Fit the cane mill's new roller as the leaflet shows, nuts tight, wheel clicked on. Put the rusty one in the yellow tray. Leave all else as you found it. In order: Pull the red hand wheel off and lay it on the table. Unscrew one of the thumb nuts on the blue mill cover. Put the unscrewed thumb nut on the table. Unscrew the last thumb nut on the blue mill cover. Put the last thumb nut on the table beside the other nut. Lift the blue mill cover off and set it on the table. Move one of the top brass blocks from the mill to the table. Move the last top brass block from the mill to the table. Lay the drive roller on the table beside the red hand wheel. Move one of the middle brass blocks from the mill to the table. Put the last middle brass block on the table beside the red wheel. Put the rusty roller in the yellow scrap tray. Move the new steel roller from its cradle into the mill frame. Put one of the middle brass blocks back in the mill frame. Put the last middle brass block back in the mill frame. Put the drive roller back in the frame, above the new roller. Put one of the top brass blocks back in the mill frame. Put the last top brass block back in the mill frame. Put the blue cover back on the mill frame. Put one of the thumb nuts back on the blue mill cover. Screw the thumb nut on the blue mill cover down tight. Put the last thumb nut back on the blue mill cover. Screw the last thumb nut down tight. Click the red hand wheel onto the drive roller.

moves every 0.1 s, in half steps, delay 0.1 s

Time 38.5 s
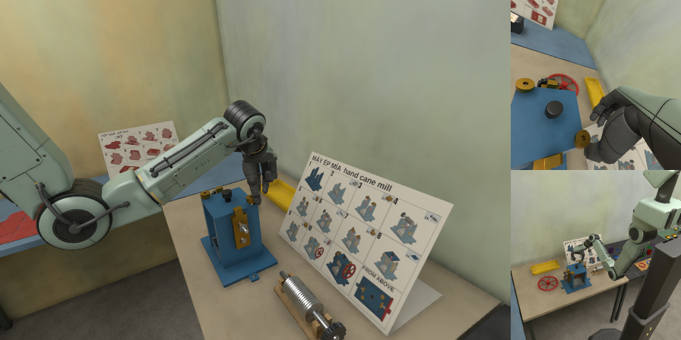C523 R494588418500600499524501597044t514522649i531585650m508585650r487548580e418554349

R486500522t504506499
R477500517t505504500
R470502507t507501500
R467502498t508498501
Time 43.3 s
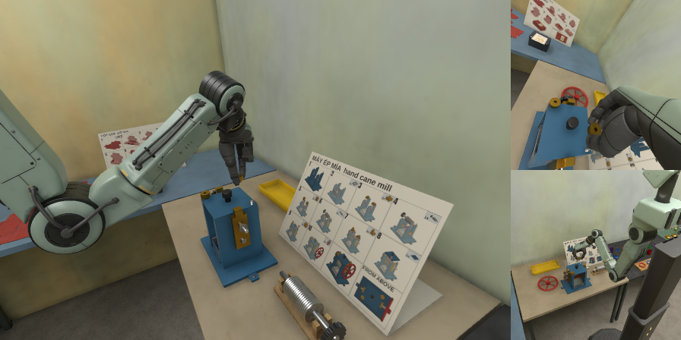C523 R478572415500600500508500600019t519537648i532573650m508576650r487551567e415555347

R398524535500496500500
R400526535501496501500
R402526534501496501500
R403528533501494501500
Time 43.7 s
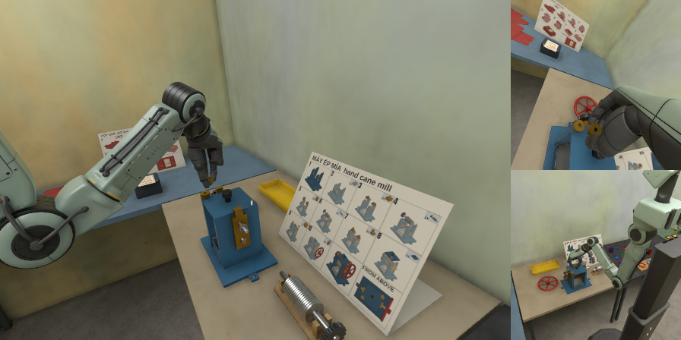C523 R455576423500600500505500600020t519536649i531573650m508576649r487551567e402558343

R408540531501494501500
R419558529501496501500
R439578523501496501500
R456594515501494501500
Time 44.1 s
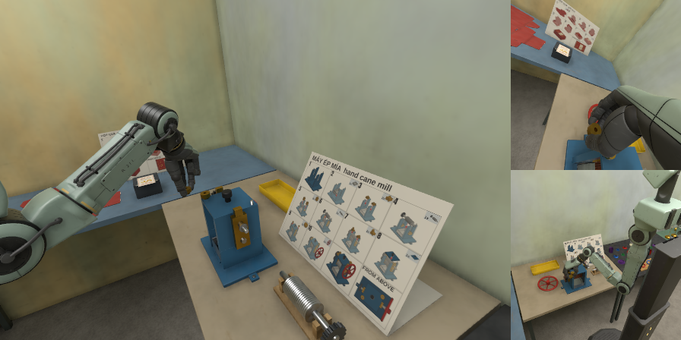C523 R436587430500600499501501600020t520536649i531573650m508576649r487551567e393558336

R472604508
R482608507503496500500
R487610504503496500500
R493608501503496500500
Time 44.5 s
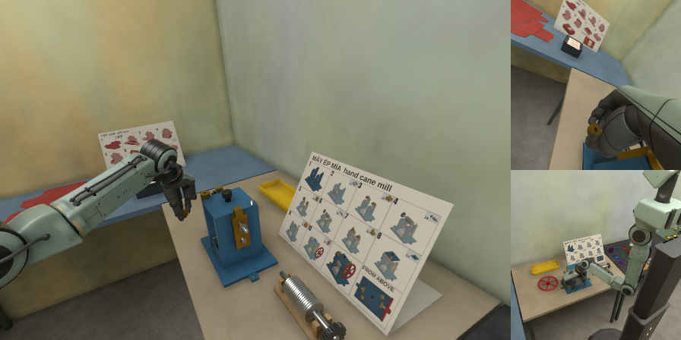C523 R430610432500600499497501600020t520536649i531573650m508576649r487551567e389558330

R497604500
R500594500501498499500
R500572500500498500500
R503546500
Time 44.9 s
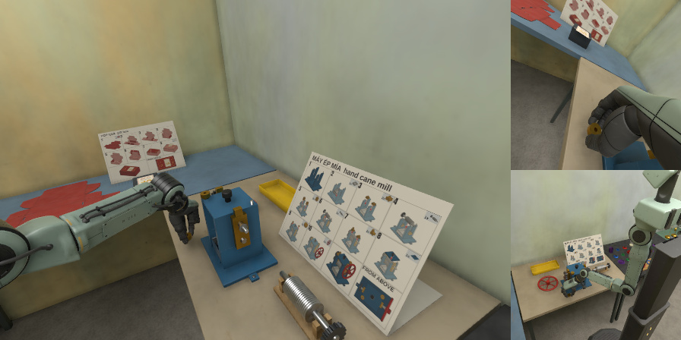C523 R429632432500600499495501600020t520536649i531573650m508576649r487551567e389558331

R503522500
R501506499501500499500t501517495
hold
hold
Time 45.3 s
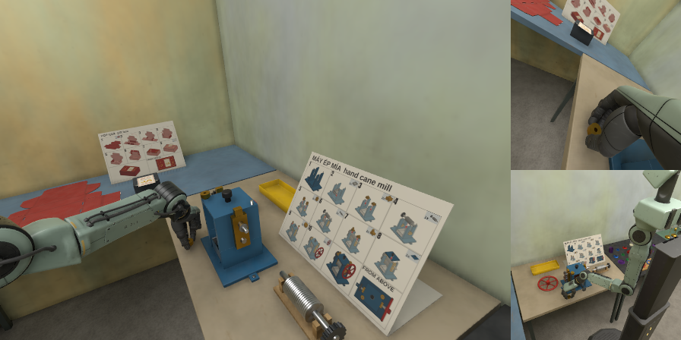C523 R429636432500600500495500600019t519536649i531573650m508576649r487551567e390558332

R500502500t501513497i499493498m500495499
Rt500504499i500498499m500498499
Rt500499500i500501500m500501500
hold
Rt500499500i499501500m500501500
Rt500499500m500501500
Rt500497500i500503500m500503500
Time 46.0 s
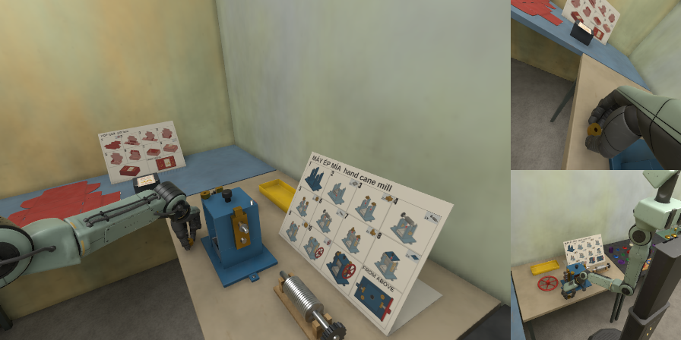C523 R429636432500600500495500600023t519534649i531575650m508578649r487551567e390558332

Rt501493500i500509500m500507500r500499504
Rt501490500i500513500m500510500r500497507
Rt501490500i500512499m500506500r500497508
Rt500493500i500508499m500501500r500499507
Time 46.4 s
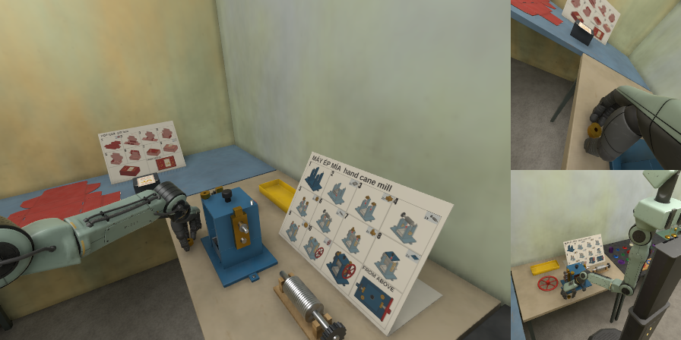C523 R429636432500600500495500600039t520527649i530585650m508586649r487549572e390558332

Rr500500505
Ri500497500r500500504
Rt500499500i500495501
hold
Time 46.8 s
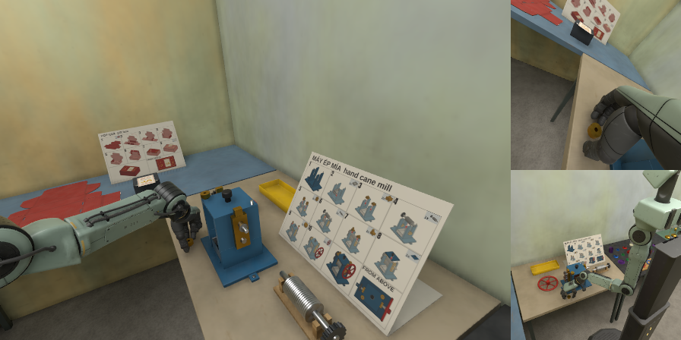C523 R429636432500600500495500600044t520524648i531588649m508586649r487548579e390558332

Rt500501500
Rt500504500m500498500
Rt501511499i500496499m500495499r500500497
Rt501517497i499493498m500492498r500500496
Rt501515497i499492498
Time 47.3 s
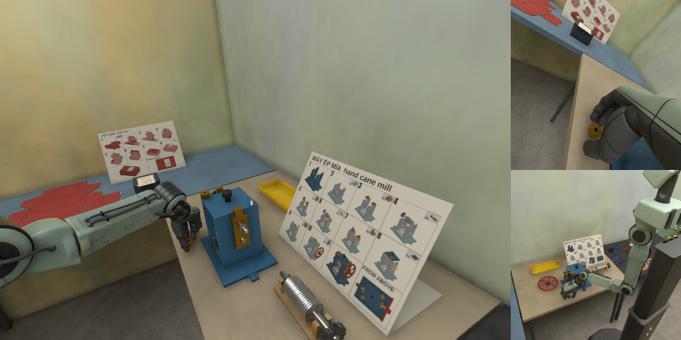C523 R429636432500600500495500600038t520528648i531585650m508584649r487548579e390558332

R500496500t499494501i500503501m500504501r500500503
R501472501t498488503m501506502
R501446501500498500500t498487503m501506502r500500503
R500420500500494500500t500495501m500502501
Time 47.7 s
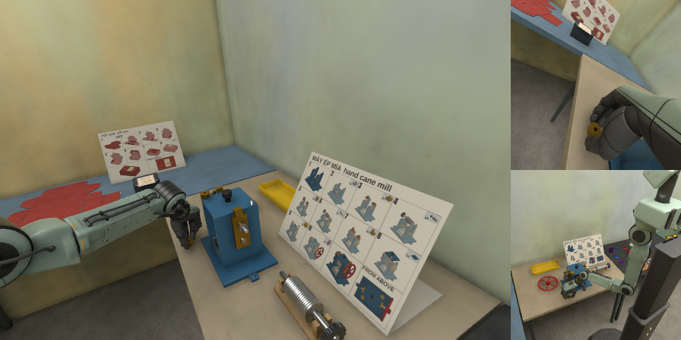C523 R429633432500600500495500600034t520531648i530584650m508584649r487548579e390558331

R501404499500492500500t500500499
R504394499499490501500
R507394499499490501500
R513394499499490501500
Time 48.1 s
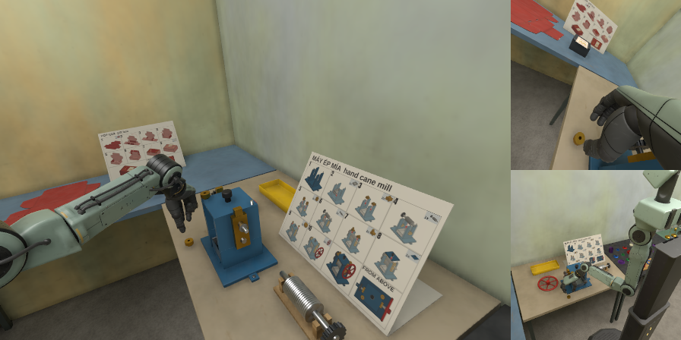C523 R429613432500600501489500599040t519527649i530585650m508586650r487548580e389558331

R520396497499490501500
R538406493499488501500
R561416488499488501500
R575428486499490501500
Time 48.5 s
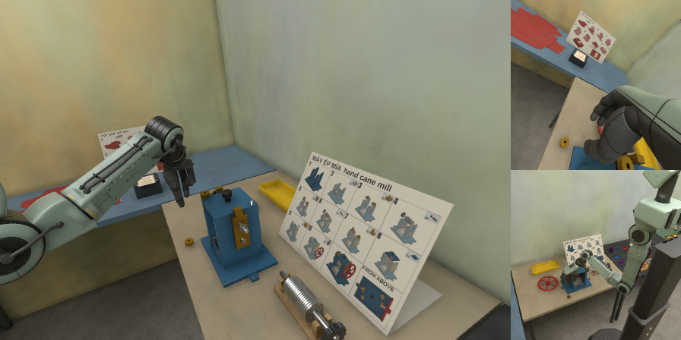C523 R434591431501600501482499598040t519527648i530585650m508586650r487548580e393558337

R581440483499490501500
R567470485497490500500
R544500491497492500500
R521508496
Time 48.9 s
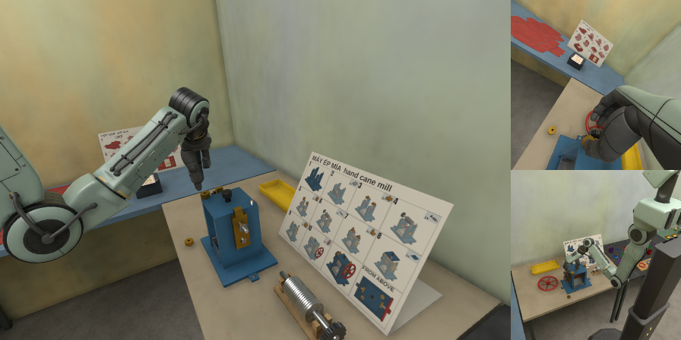C523 R450579427500600501474499597040t519527648i530585650m508586650r487548580e404557346

hold
hold
hold
R500520497
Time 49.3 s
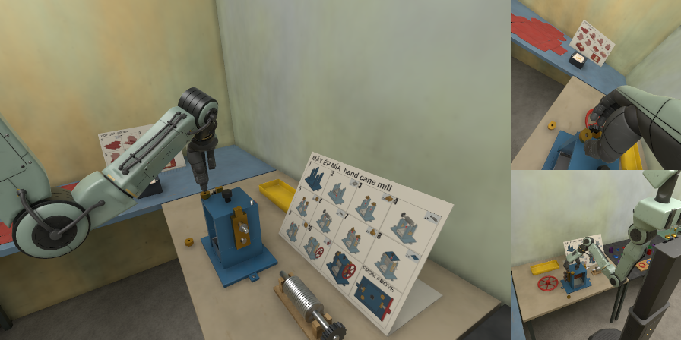C523 R453580427500600500472500596040t519527648i530585650m508586650r487548580e406557347

R500538497
R500542497
R500534500
R500520500
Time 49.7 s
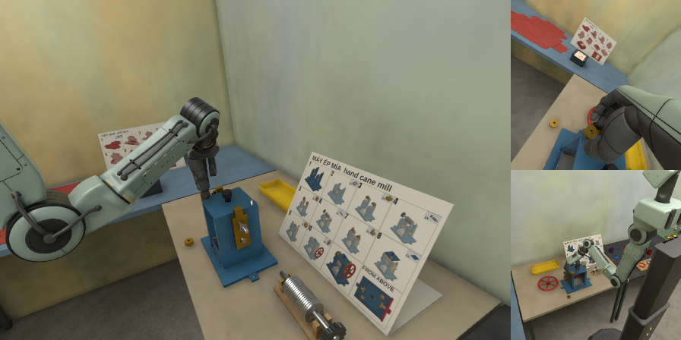C523 R453586426500600500473500596040t519527648i530585650m508586650r487548580e404557346

hold
hold
hold
R510500519
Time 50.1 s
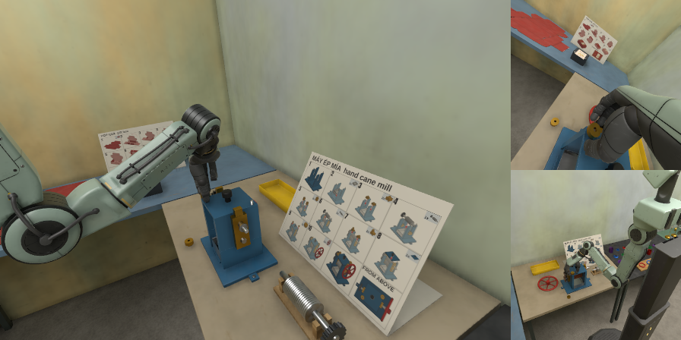C523 R453589426500600500473500596040t519527648i530585650m508586650r487548580e404557345

R518502538
R512502541
R501500535
R490498530t501505500
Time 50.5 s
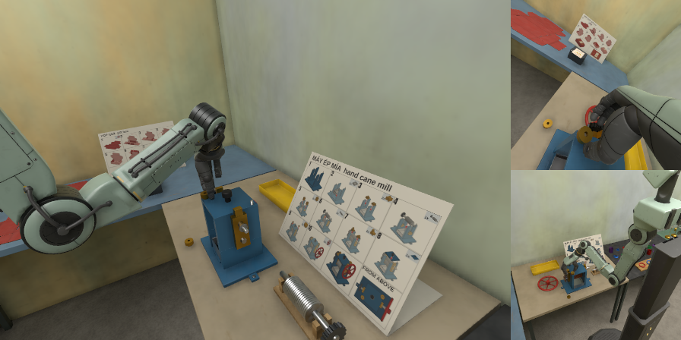C523 R455589433500600499473501596046t518521649i530585650m508586650r487548580e408556349

R480498525t503508500
R471500517t505507500
R466500505t508508500
R465500492500500500500t510506500
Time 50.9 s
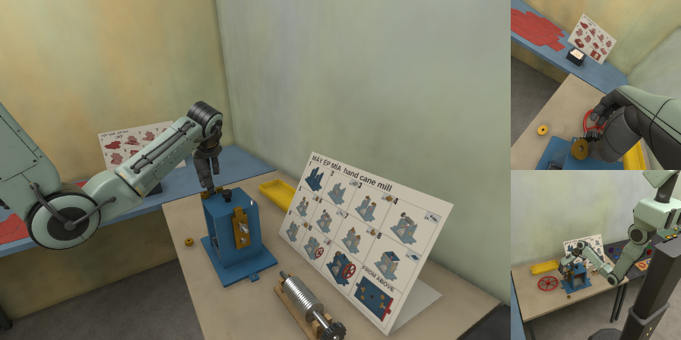C523 R452589438500600500472500596039t512528648i530585650m508586650r487548580e408556351

R469502480t511501501
R479504470t510495502
R492504466t507491502
R506502469t503489502
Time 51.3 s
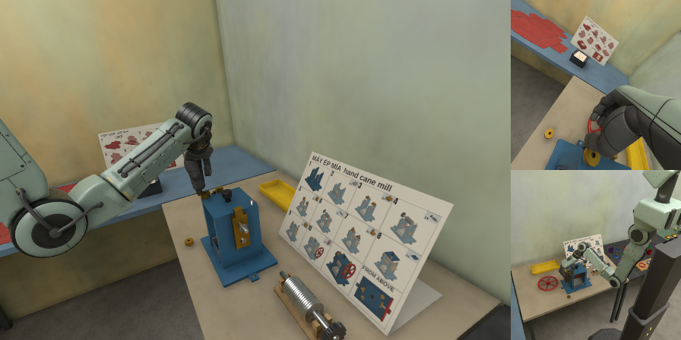C523 R446589435501600500472500596030t524536648i530585650m508586650r487548580e404557348

R517502475t499489502
R526502483t496490501
R528500492t495492500
R530500505t494495500
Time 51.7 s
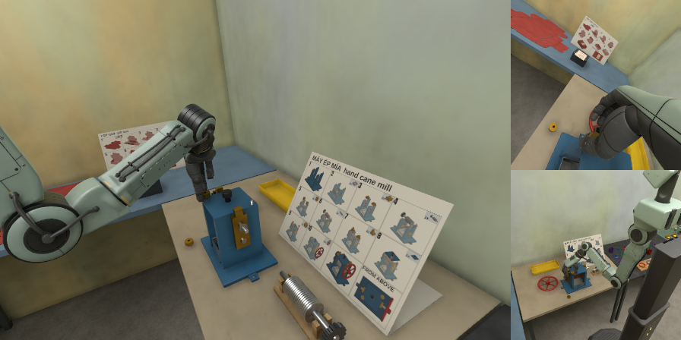C523 R450589430500600500472500596042t528525650i530585650m508586650r487548580e403557346

R527500516t493499500
R515498524t492503499
R505498528t493506499
R494498528t495509499
